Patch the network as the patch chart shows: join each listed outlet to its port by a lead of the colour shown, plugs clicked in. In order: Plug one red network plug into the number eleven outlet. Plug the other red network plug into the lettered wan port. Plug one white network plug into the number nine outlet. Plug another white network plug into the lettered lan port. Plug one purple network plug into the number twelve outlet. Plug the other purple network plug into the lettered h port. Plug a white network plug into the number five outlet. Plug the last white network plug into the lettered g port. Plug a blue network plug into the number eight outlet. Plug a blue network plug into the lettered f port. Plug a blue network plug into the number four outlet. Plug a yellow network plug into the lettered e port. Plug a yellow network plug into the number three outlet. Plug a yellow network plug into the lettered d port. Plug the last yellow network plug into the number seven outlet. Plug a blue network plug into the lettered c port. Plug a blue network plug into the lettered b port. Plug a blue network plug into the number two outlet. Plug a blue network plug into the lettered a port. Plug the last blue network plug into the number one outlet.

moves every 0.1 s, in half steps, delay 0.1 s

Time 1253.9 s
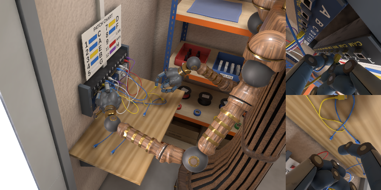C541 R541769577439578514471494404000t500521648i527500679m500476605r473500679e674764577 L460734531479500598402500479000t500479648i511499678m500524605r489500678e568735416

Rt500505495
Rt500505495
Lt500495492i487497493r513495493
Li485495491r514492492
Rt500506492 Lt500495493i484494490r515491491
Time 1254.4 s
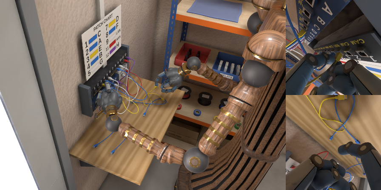C541 R541769577439578514471494404000t500520650i527500679m500476606r473500679e675764577 L461734531478500598402500478000t500479647i511500678m500524604r489501678e570735416

Rt500506492 Lt500495495r516493490
Li484499490r516496490
Lt500495496i508498501r495496500
Rt500505494 Lt500495495i508499501r492496501
Rt500505495 Lt500494492r492497501
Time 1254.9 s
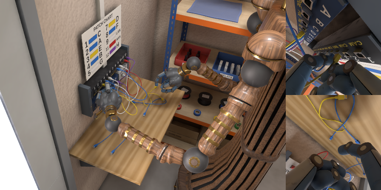C541 R541769577439578514471494404000t500521648i527500679m500475605r473500679e675764577 L460734531478500598402500478000t500479649i513496678m500524605r488495678e570735416

Rt500505495 Lt500495492i508501501r492502501
Lt500495492i504503500r496505500
Li502504500r499506500
Rt500506492 Li499503500
Rt500506492 L504498502
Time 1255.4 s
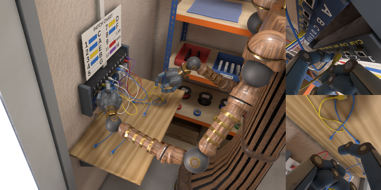C541 R541769577439578514471494404000t500520649i527500679m500476606r473500679e675764577 L461734531478500598402500478000t500479646i521499679m500525604r480498679e570735415

Lt500495495
Lt500495495
Rt500505494 Lt500495495
Rt500505495
Rt500505495 Lt500494492
hold
Lt500495492
Rt500506492 L506498495
Rt500506492 L509498485
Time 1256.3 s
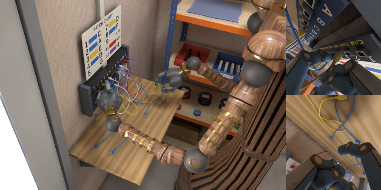C541 R541769577439578514471494404000t500520649i527500679m500476606r473500679e675764577 L461734531478500598402500478000t500479646i520500679m500524604r480499679e570735415

L509498471t500495495
L510496457
Rt500505494 L513496441t500495495
Rt500505495 L514498429t500495495
Rt500505495 L515500420498500496500
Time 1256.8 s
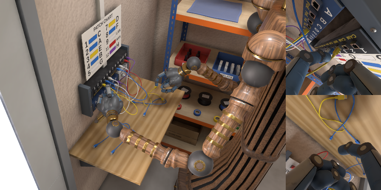C541 R541769577439578514471494404000t500521649i527500679m500475605r473500679e675764577 L463734520478500597403500478000t500479647i520500679m500525604r480499679e575736411

L519502416495500490500t500495492
L527506415492500483500
Rt500506492 L533508419492500477500t500495492
Rt500506492 L541510424489500471500e533470447
L546514426487500467500t500495494
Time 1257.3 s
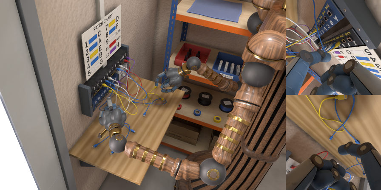C541 R541769577439578514471494404000t500520649i527500679m500476606r473500679e675764577 L468736497477508597404511476000t500479645i520500679m500524604r480499679e585732399

L548514427487500465500t500495495
Rt500505494 L546514430487502465500t500495495
Rt500505495 L538518434487502465500t500495495
Rt500505495 L533522441487500465500t500495495
L527526447487500465500t500495496
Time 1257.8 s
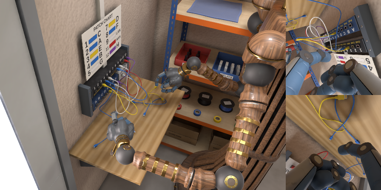C541 R541769577439578514471494404000t500520649i527500679m500475605r473500679e675764577 L480742477481525595412539472000t500479647i520500679m500525604r480499679e594720383

L520528454485500465500t500495495
Rt500506492 L514532459485500465500t500494491
Rt500506492 L511534463487500465500t500495492
L511534465487500465500t500495491
L511534465487500467500t500495493
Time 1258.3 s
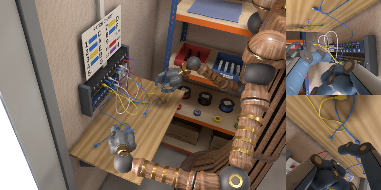C541 R541769577439578514471494404000t500521648i527500679m500476605r473500679e675764577 L485751463492542591430562465000t500479646i520500679m500524605r480499679e592707375

Rt500505494 L511534463487500467500t500495494
Rt500505495 L511534463485500465500
Rt500505495 L511536463485500465500t500495495
L509536465487498467500t500495495
L509536465487498467500t500495495
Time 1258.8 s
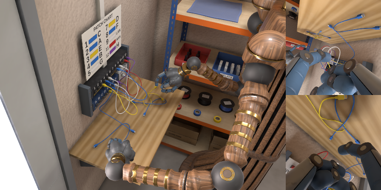C541 R541769577439578514471494404000t500520650i527500679m500475605r473500679e675764577 L488762452507553585454577456000t500479647i520500679m500525604r480499679e582697374

Rt500506492 L509532465487500467500
Rt500506492 L509530471487500471500t500495492
L508524475490500477500
L509516483492500483500t500495492
Rt500505494 L505510490495500488500
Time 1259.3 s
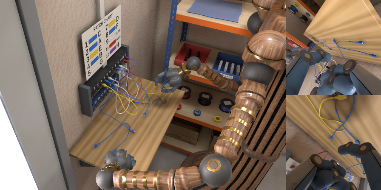C541 R541769577439578514471494404000t500521648i527500679m500476605r473500679e675764577 L490771444521557580476582448000t500479646i520500679m500524605r480499679e572693377

Rt500505495 L504504496t500495494
Rt500505495 Lt500495495
Lt500495495
Lt500495495
Rt500506492 Lt500495495
R504502502498504498500t500506492
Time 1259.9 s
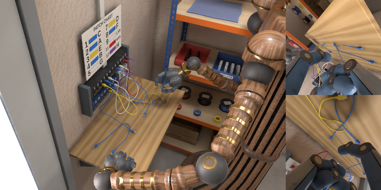C541 R541769577439578514471494404000t500520649i527500679m500476606r473500679e675764577 L491773441525557578482582446000t500479647i520500679m500525604r480499679e570692378

R504504504496510498500 Lt500495492
R505508506492518501500
R509512507490524501500t500505494 Lt500495492
R511514509488528499500t500505495
R511516509484530499500t500505495 Lt500495494
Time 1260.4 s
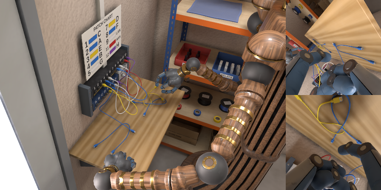C541 R542771578442580517459489409000t500521649i527500679m500475605r473500679e675764576 L491773441525557578482582446000t500479645i520500679m500524604r480499679e570692378

R511516509484532499500 Lt500495495
R511516509486534499500 Lt500495495
R509518511486534499500t500506492 Lt500495495
R509518511484534499500t500506492 Lt500495495
R511516509484534499500 Lt500495496
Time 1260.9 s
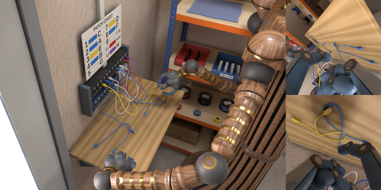C541 R545776581449583522433478429000t500520649i527500679m500476606r473500679e674764576 L491773441525557578482582446000t500479647i520500679m500525604r480499679e570692378

R511516509484532499500 Lt500495495
R511518509484532499500t500505494 Lt500494491
R511518511486534499500t500505495 Lt500495492
R511516511486534499500t500505495 Lt500495491
R509516511484532499500 Lt500495493
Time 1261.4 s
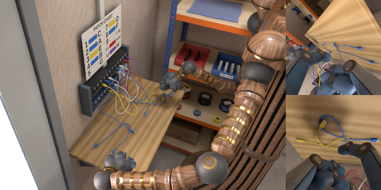C541 R547781583457587525415469458000t500520649i527500679m500475605r473500679e672764576 L491773441525557578482582446000t500479647i520500679m500524605r480499679e570692378

R509516511484532499500 Lt500495494
R511516511484534499500t500506492
R511516511484534499500t500506492 Lt500495495
R511518509484532497500 Lt500495495
R509518509484532497500 Lt500495495
